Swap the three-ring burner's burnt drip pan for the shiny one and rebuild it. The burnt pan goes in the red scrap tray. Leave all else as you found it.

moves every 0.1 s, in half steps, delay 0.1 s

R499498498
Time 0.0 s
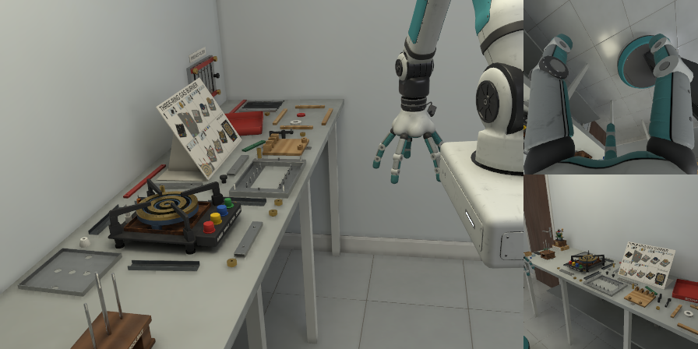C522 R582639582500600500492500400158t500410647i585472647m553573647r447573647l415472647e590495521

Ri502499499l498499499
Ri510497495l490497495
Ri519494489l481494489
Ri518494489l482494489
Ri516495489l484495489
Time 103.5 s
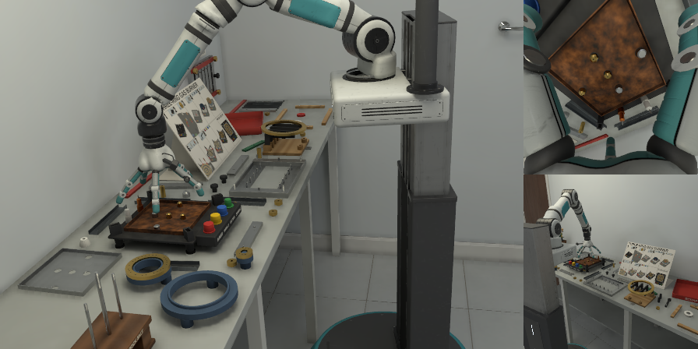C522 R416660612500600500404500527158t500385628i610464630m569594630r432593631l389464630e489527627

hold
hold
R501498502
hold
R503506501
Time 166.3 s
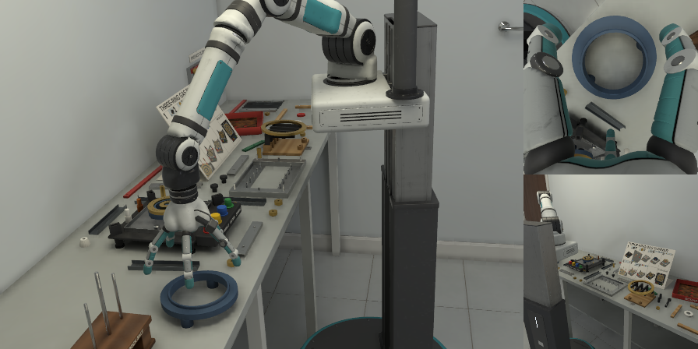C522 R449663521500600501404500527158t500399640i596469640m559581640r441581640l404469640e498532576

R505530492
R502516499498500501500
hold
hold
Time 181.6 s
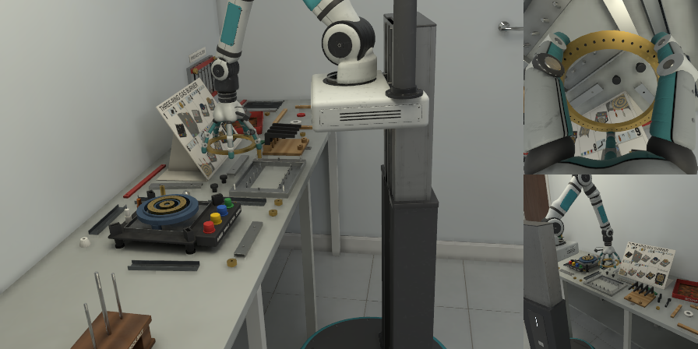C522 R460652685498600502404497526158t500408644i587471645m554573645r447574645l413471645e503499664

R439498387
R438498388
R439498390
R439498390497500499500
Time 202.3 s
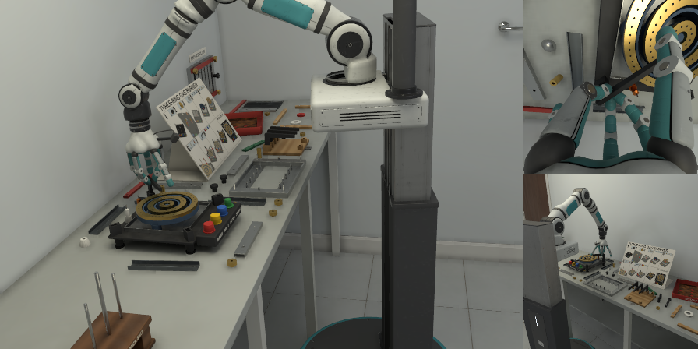C522 R403658640504600493412500452005t500490647i593469644m506508647r494509646l411471645e474525641

R504506502t498519488
R503506501t498519488
R501506502t498519488
Rt498519488
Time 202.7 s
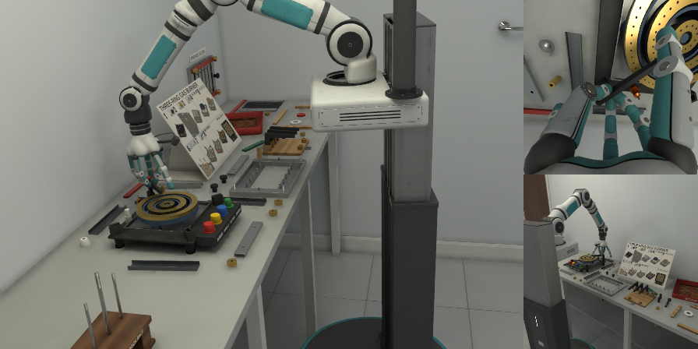C522 R403660640504600493412500452005t500490647i593469644m506508647r494509646l411471645e473526641

Rt498518488
Rt498518488
Rt498518488
R504500502t499510494m493488492r504494496
R504502502t500501500m499499500r500499500
Rt500499500m500501500r500501500
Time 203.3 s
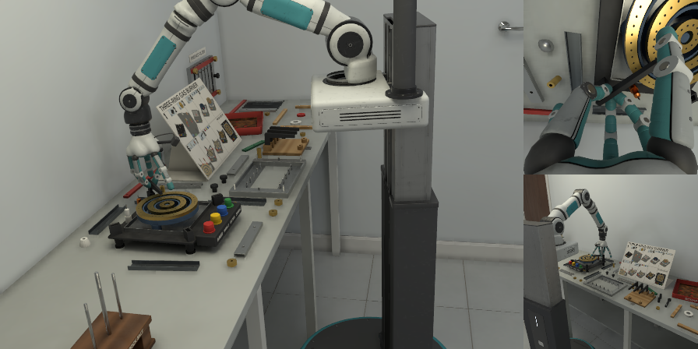C522 R403660640504600493412500452005t500490647i593469644m506508647r494509646l411471645e473526641

Rm500501500r499501500
R501496502t500500499m500500499
R501478502t500499499m501500499r499501499
R505458504t500496499m503503499r498503499
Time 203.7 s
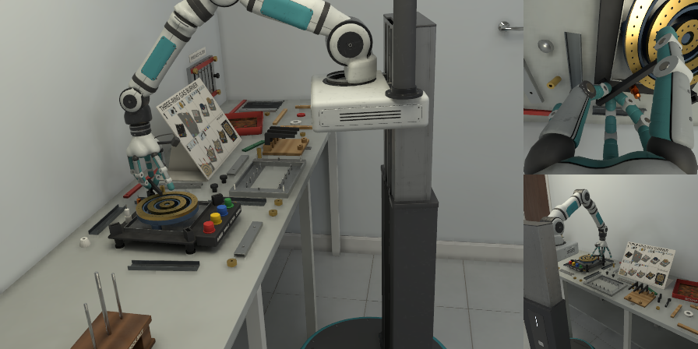C522 R403660640505600493412500452009t500488647i593469644m507510647r492510647l411471645e474525641

R512444509t500493499i509497494m504505499r497504500l489496494
R528446518500496500500t500495500i514496490r498503500l487496492
R547464530500492500500i514496490m502503500l484495489
R571484546500490500500i511497492l487496491
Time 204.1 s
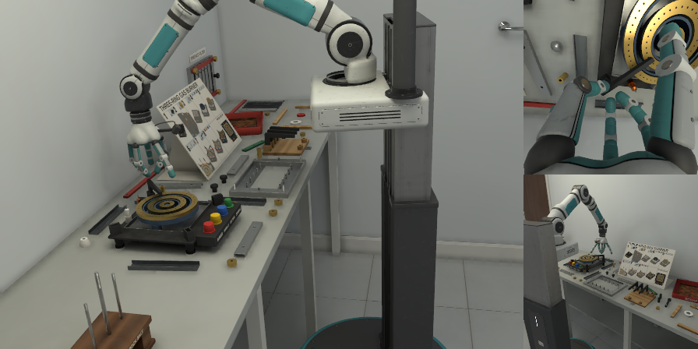C522 R407649642504600493413500450019t500482646i602467638m511514646r490514646l401468640e480516642

R592496561500486500500t500501500i508497493l489496491
R606500569501484502500
R609500574503484501500i503499497l497499497
R605500578503482501500l496499496
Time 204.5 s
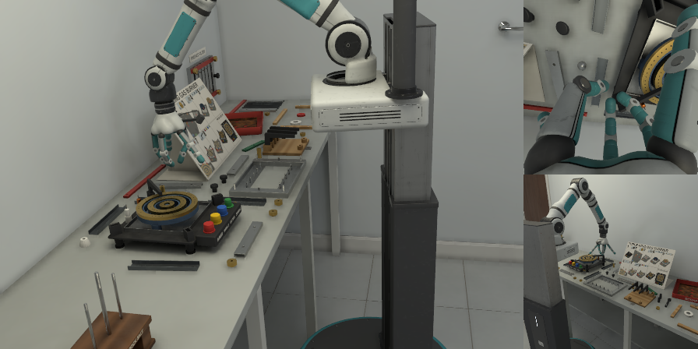C522 R426649655504600494419499441019t500483646i611464630m511514646r490514646l391464633e489506649

R599502584502482499500l496499496
R593502590502482499500
R586502597503482501500l496499496
R576502604503482501500l496499496
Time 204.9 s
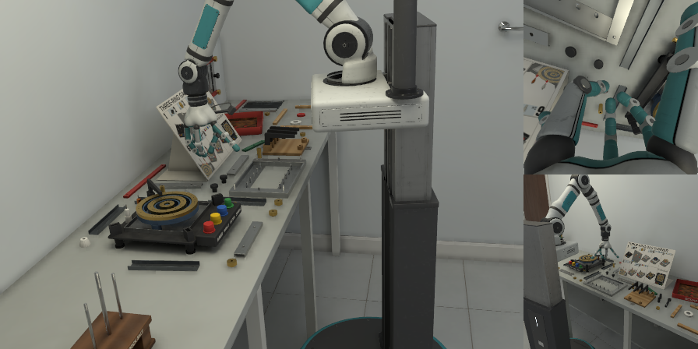C522 R447649674504600495428499431019t500483646i612464629m511514646r490514646l391464633e498501659

R570502610503482501500l496499496
R563502614503482501500
R560502616503482501500
R555502616503482501500
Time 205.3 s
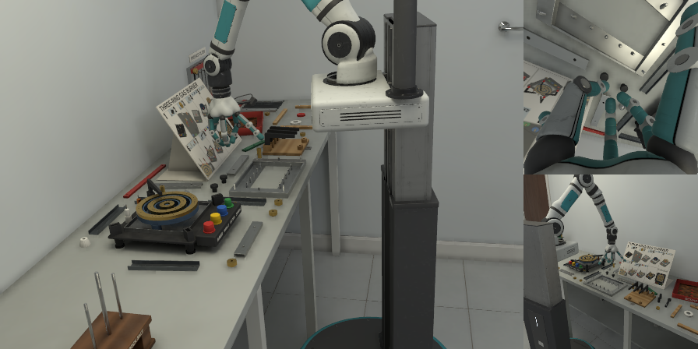C522 R462650697503600497438499422019t500483646i612464629m511514646r490514646l391465633e505501671

R555502616503482501500
R556502618503482501500
R556502618503482501500
R555500616503484501500
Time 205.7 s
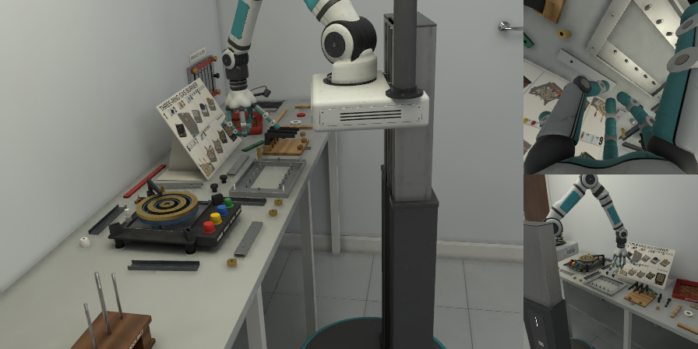C522 R474651723503600498449499414019t500483646i612464629m511514646r490514646l391465633e511504684

R557500615503484501500
R557502615504482502500
R557502615502482503500
R556502613501482502500
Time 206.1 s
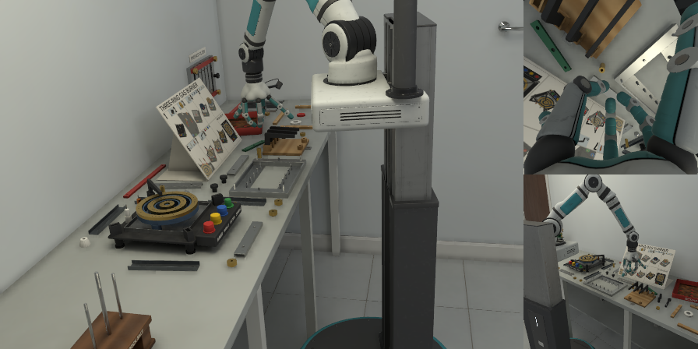C522 R486652748501600499461499408019t500483646i612464629m511514646r490514646l391465633e519510696

R553502608503484501500
R546508594503486501500
R535520568503488501500
R524530542
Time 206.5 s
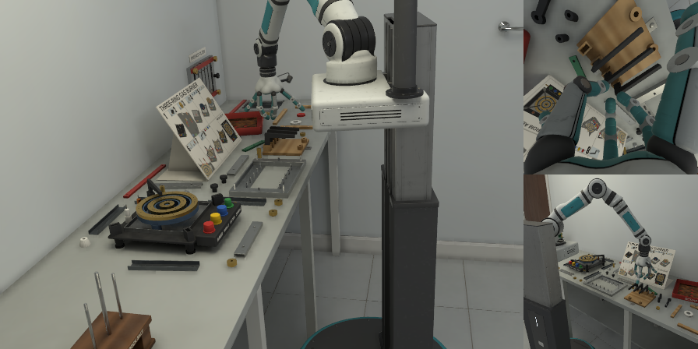C522 R497653770500600499472499404019t500483646i612464629m511514646r490514646l391465633e524519706

R512534519
R505526504500498500500
R502512499
hold
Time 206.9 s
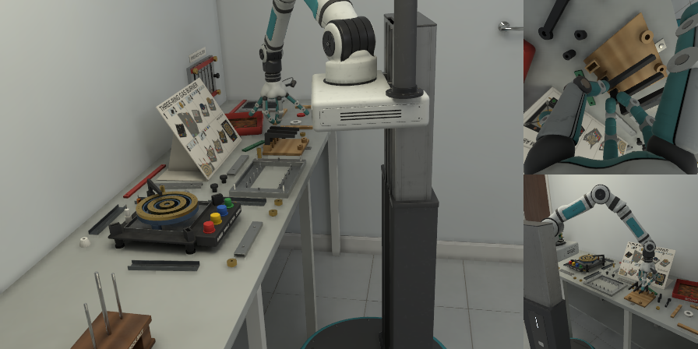C522 R499660775500600499475499403019t500483646i612464629m511514646r490514646l391465633e524523709

hold
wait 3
R500498496
R499498494
hold
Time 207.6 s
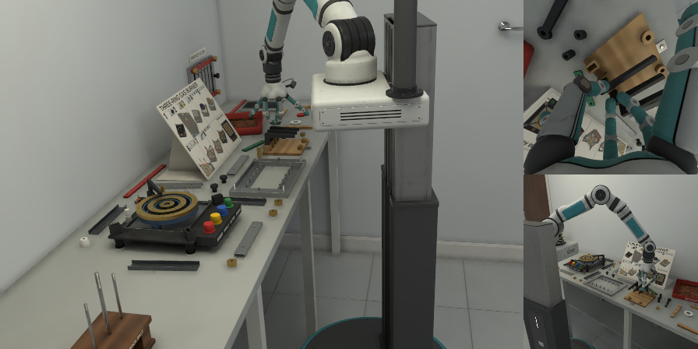C522 R499660774500600499475500403019t500483646i612464629m511514646r490514646l391465633e524524709

hold
hold
R503512498
R503528498
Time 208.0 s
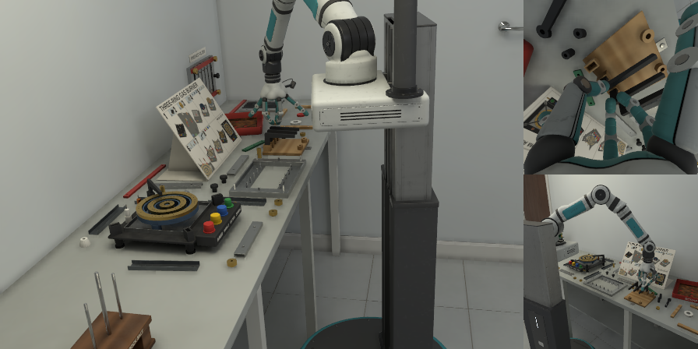C522 R499661774500600499475500403019t500483646i612464629m511514646r490514646l391465633e524524709

R502532496
R502526496
R501514497
hold
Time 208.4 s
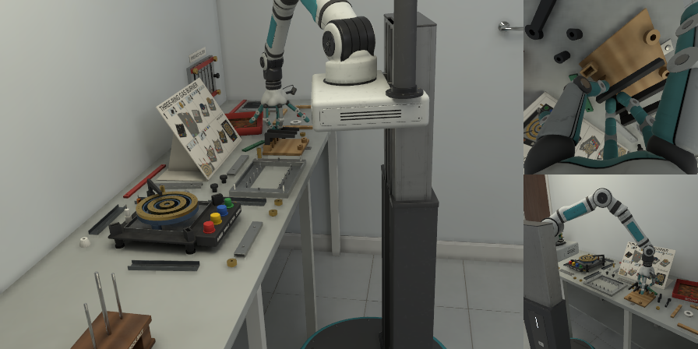C522 R499667774500600499475499403019t500483646i612464629m511514646r490514646l391465633e523528711

hold
Rt500501500m499500500r501499500
Rt500505500m497497500r503497500
hold
Rt500505500m498497500r503496500
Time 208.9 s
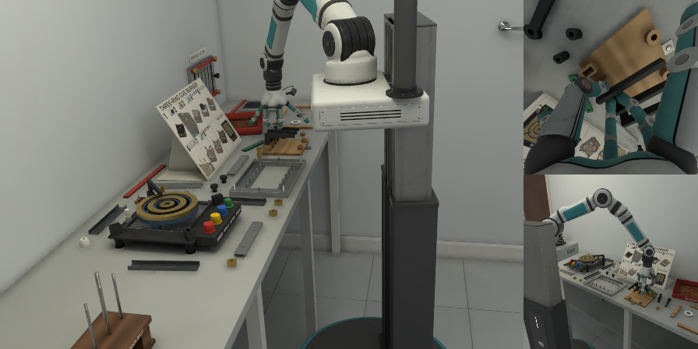C522 R499667774500600499475500403014t500486647i612464629m509513646r492512646l391465633e523528711

Rt500505500m498496500r503496500
Rt500505500m498496500r502496500
Rt500499500m497496500r500499500
Rt500502499m499499500r501498499
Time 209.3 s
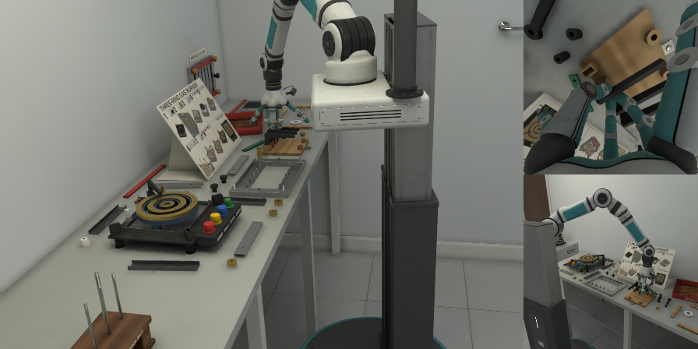C522 R499667774500600500475500403008t500489648i612464629m508510647r493510647l391465633e523528711

Rt500509494i498501502m496495496r505493495l498499498
Rt500517490i494502505m493491492r509488492l501500500
R502496499t500521486m490487489r511485488l504501503
R502482499t500520487i494502505l505502504
R502466499t500519488i494502505r510485489l504501503
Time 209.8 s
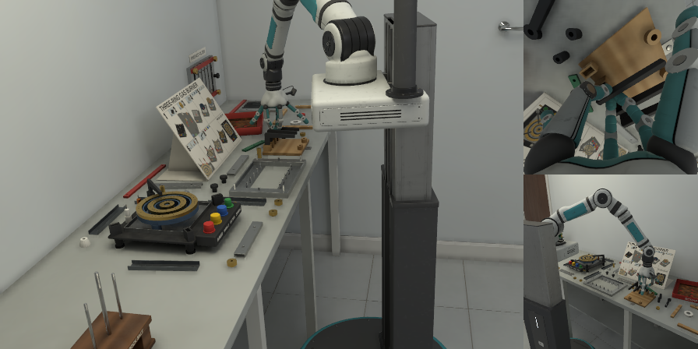C522 R499667774500600499475499403005t500490646i608465633m507509646r494509647l394466636e523528711

R501450497i494502505l502501501
R501438497i494502504
R502442496i494502504l499500500
R502456499i493502504
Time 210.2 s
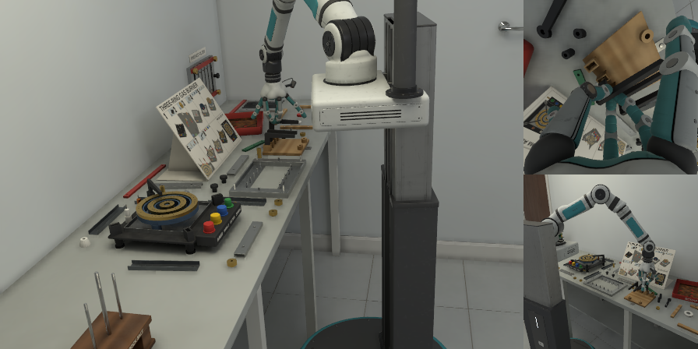C522 R499656774500600500475500403005t500491646i601467639m507509646r494509646l403468642e525520707

R502476499i493502504m491487490
Ri493502504l499500499
Ri494502503l502500501
R502496499
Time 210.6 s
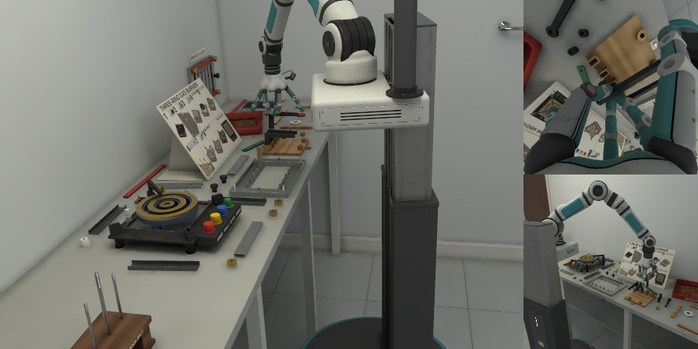C522 R499652774500600500475500403005t500491646i593470643m507509646r494509646l401468640e525519706

R501494497i497501501l504501502
R500482496500502500500
R499468491500504500500
R496460479500510500500l503501502
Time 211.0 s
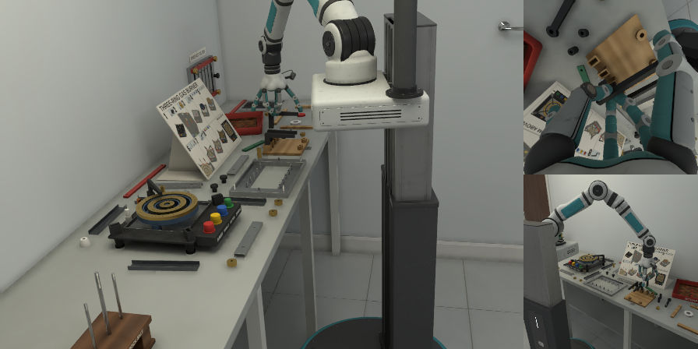C522 R499651774500600499474499403005t500491646i590471645m507509646r494509646l405469642e525518705

R490460461500516500500l504501502
R479474435500528500500
R471488412500540500500
R464496393499548498500
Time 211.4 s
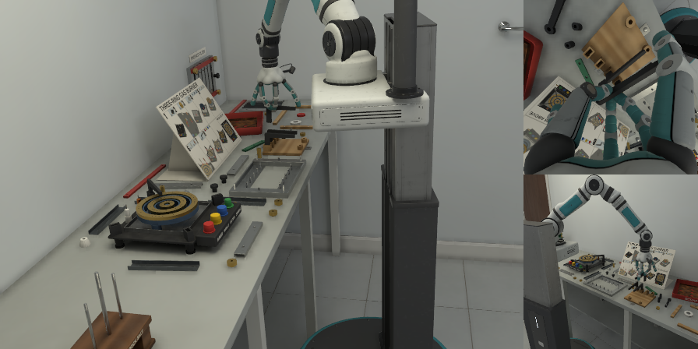C522 R496644766500600500462500408005t500491646i589471645m507509646r494509646l408470644e525510699

R461498380499554498500l501501500
R461498376499556498500
R461498376497556499500
R459498377497558499500
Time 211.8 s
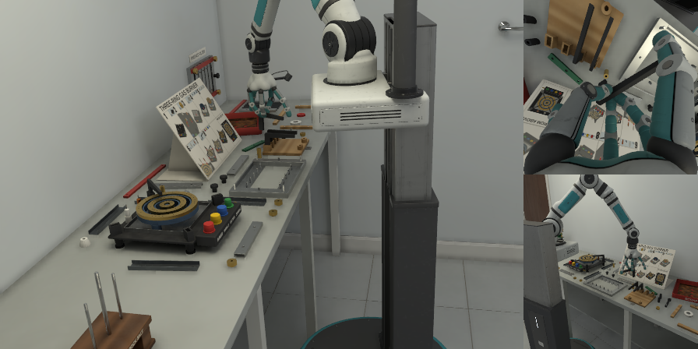C522 R487644738501600500426501433005t500491646i589471645m507509646r494509646l410471645e519500684

R459498377498558501500
R459498377498556501500
R461498376497556499500
R462498378497558499500
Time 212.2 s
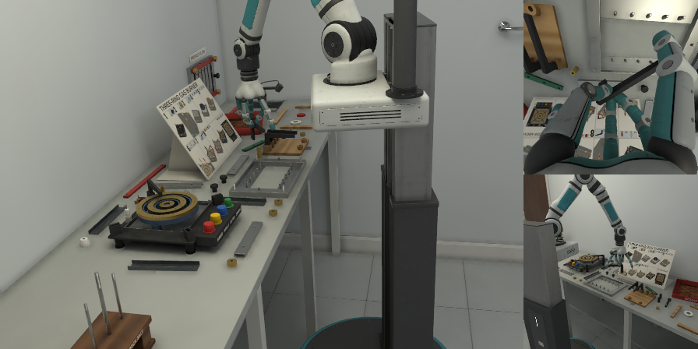C522 R478644715501600499407500464005t500491646i589471645m507509646r494509646l410471645e516496675

R460498379497558502500r509484489l501500501
R459498377497558502500
R459498377498558501500
R459498377497556499500
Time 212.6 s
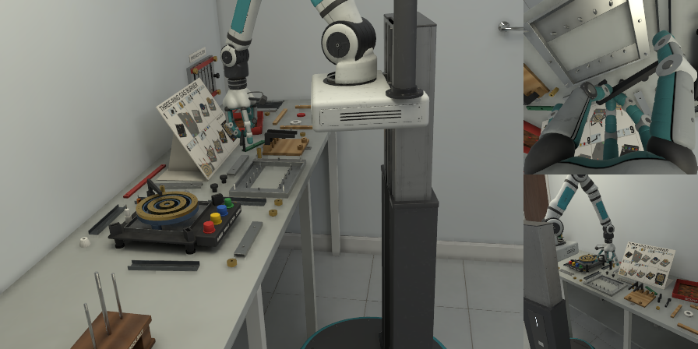C522 R468644685500600498401500512005t500491646i589471645m507509646r494509646l410471645e511492659

R459498380497556502500
R460498379497556502500
R460498379497558502500
R458498378497558502500
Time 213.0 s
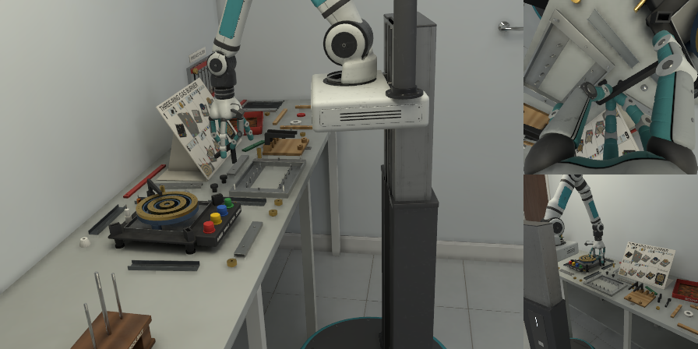C522 R461644662499600498412500547005t500491646i589471645m506509646r494509646l411471645e508492650

R459498380497556502500
R463498394497550502500
R469500411497542502500
R478510438498530501500
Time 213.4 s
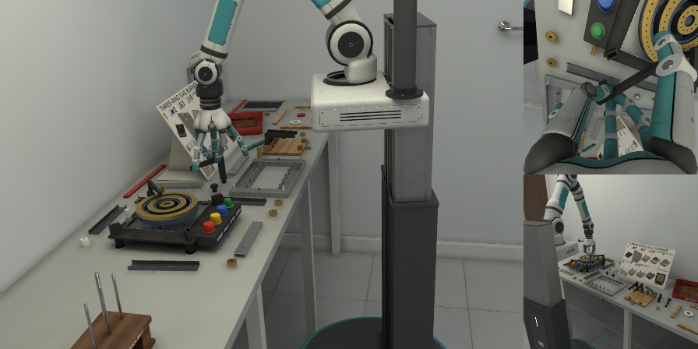C522 R452644637497600498438500578005t500491646i589471645m506509646r494509646l411471646e504493638

R487524461498520501500
R494532483
R498532497
R499518503498500501500
